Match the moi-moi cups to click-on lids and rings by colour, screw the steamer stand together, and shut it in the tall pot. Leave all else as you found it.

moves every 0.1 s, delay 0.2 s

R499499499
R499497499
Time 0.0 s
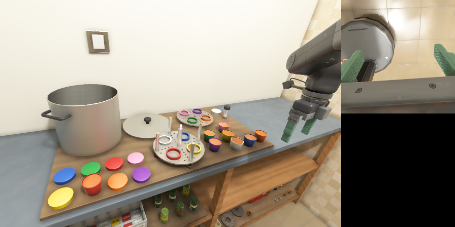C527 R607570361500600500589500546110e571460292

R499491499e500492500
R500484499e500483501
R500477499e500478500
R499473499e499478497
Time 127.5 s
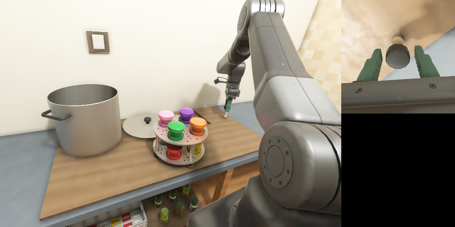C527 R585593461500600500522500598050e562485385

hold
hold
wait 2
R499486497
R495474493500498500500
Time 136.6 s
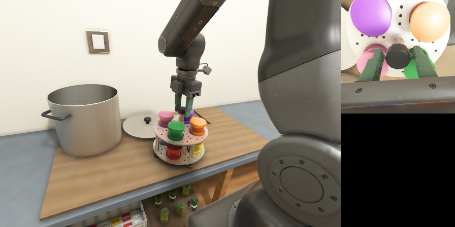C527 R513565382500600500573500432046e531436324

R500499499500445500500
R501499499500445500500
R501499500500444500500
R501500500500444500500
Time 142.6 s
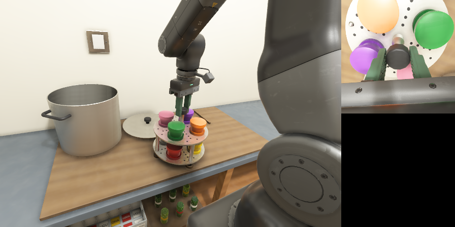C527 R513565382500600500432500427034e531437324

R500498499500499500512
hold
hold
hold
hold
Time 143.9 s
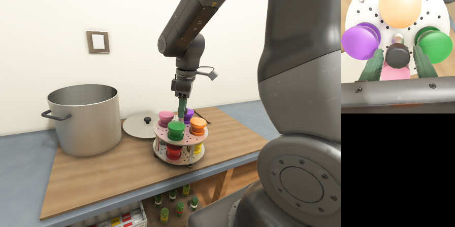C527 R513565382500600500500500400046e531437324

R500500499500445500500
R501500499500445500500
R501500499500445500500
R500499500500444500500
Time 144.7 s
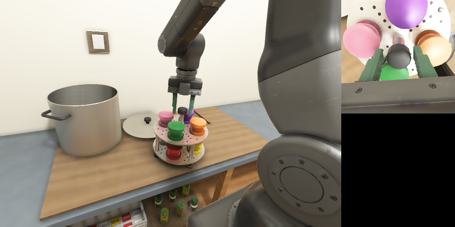C527 R513565382500600500600500508046e531436324

R500499499500444500500
R500500499500445500500
R500500500500445500500
R501499500500445500500
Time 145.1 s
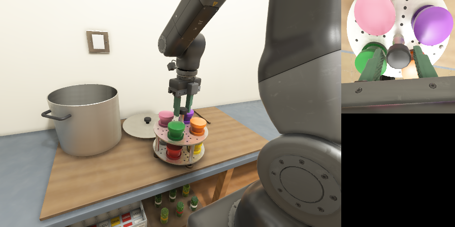C527 R513565381500600500561500579046e531436324

R501499499500444500500
R500499499500444500500
R500500499500445500500
R500500499500445500500
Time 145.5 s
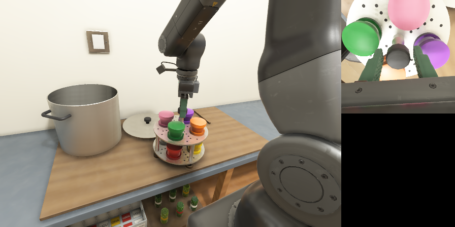C527 R513565382500600500483500599046e531436324

R501500499501444500500
R501499500501444500500
R500499500500445500500
R500499499500445500500
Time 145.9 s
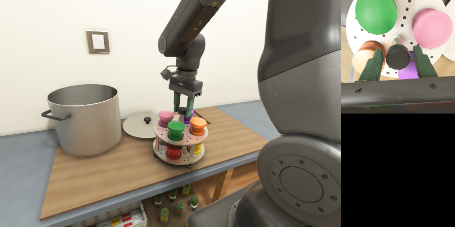C527 R513565382500600500416500554046e531436324

R501500499500444500500
R501500499500448500500
R500500500500468500500
R500499500500488500500
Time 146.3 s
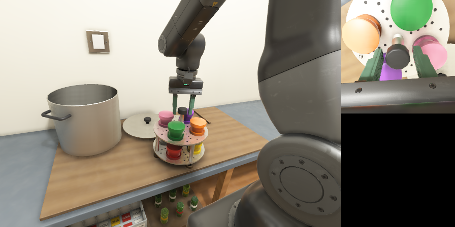C527 R513565382500600500403500477046e531436324

hold
R501499499500500500475
hold
hold
R500500499
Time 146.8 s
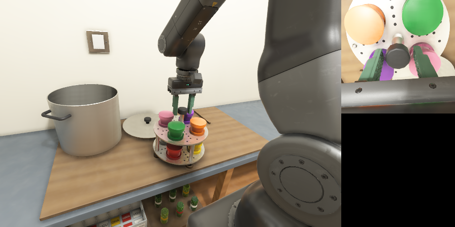C527 R513565382500600500406500466046e531436324

hold
hold
R500500499500504500500
R500500499500523500500
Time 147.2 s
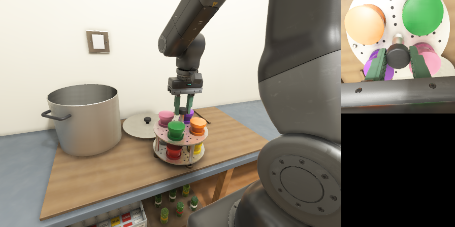C527 R513565382500600500406500466034e531436324

R500500499500544500500
R500500499500554500500
R500500499500555500500
R500500499500555500500
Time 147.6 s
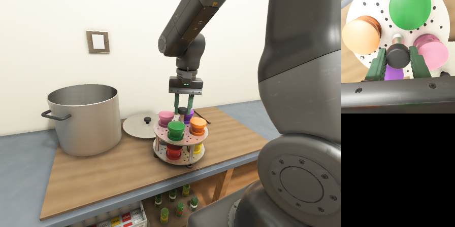C527 R513565382500600500402500520034e531436324

R500500499500556500500
R500500499500556500500
R500500499500556500500
R500500499500555500500
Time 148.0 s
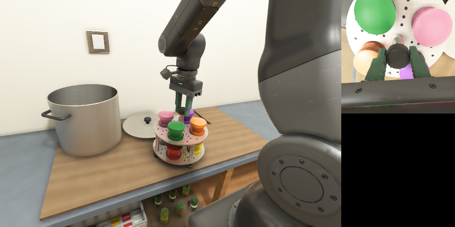C527 R513565382500600500448500585034e531436324

R500500499500555500500
R500500499500556500500
R500499499500556500500
R500499499500555500500
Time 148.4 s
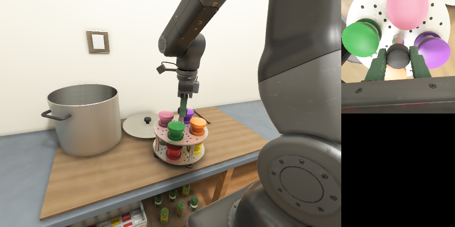C527 R513565382500600500528500596034e531436324

R500499499500555500500
R500499499500556500500
R500499499500556500500
R500499499500556500500
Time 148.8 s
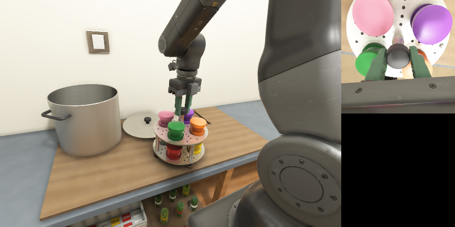C527 R513565382500600500590500545034e531436324

R500499499500555500500
R500499499500555500500
R500499499500556500500
R500499499500556500500
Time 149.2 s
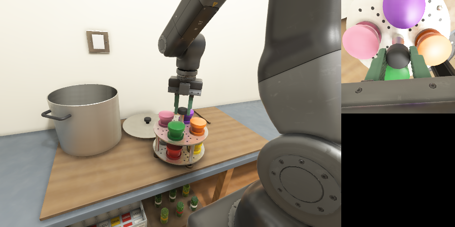C527 R513565382500600500594500465034e531436324

R500499499500556500500
R500499499500555500500
R500499499500555500500
R500499499500556500500
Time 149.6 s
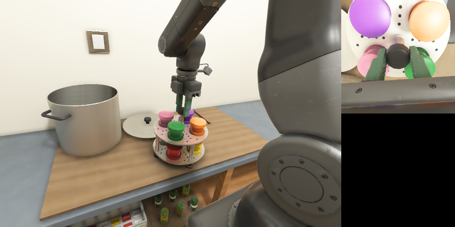C527 R513565382500600500537500407034e531436324

R500499499500556500500
R500499499500556500500
R500499499500552500500
R500499499500532500500
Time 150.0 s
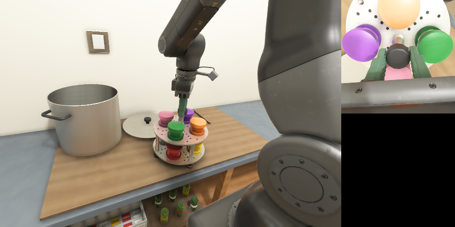C527 R513565382500600500456500410034e531436324

R500499499500512500500
hold
hold
R500499499500500500512
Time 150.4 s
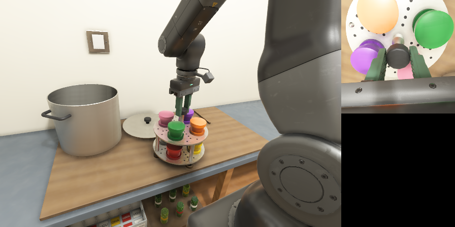C527 R513565382500600500432500427034e531437324

hold
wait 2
R500499499500496500500
R500499499500477500500
R500499500500456500500
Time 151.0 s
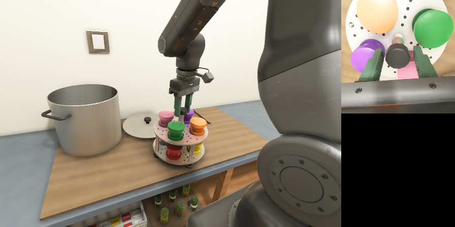C527 R513565382500600500433500426046e531436324

R501500500500446500500
R501500499500445500500
R501500499500445500500
R500499499500444500500
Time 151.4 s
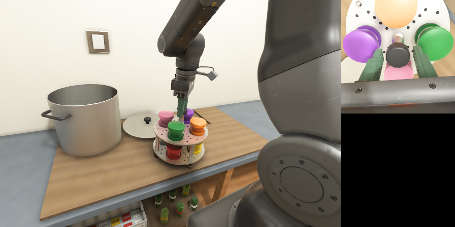C527 R513565382500600500490500401046e531436324

R500499499500444500500
R500499499500445500500
R501500499500445500500
R501500500500444500500
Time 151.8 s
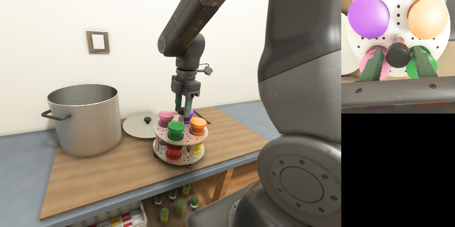C527 R513565382500600500566500425046e531436324

R501500500500444500500
R500500499500445500500
R500499499500445500500
R500499499500444500500
